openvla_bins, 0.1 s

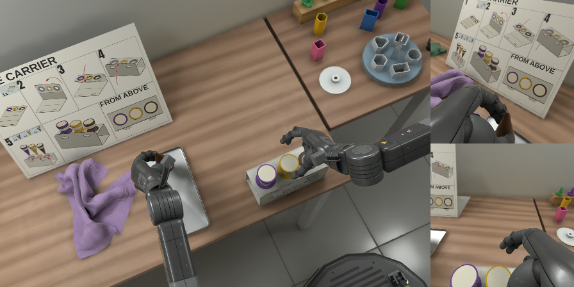R 189 35 1141, -49 44 76, -15 -89 42, 80, tips 15 -1 124, 23 94 125, 6 94 125, -10 39 65, -22 40 59. L -150 40 1216, 30 -32 90, 94 27 -21, 19, tips 15 -29 124, 24 -61 125, 7 -65 125, -9 -40 60, -21 -40 54. Base. Camera 2067, -7 -36 -93

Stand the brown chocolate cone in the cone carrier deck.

127 122 124 119 120 136 213 128 128 128 128 128 128 128 128 128 128 129 129 129 127 129 130 125 114 134 139 122 12 128 128 128 128 128 128 128 128 128 128 127 127 128 127 127 128 128 128
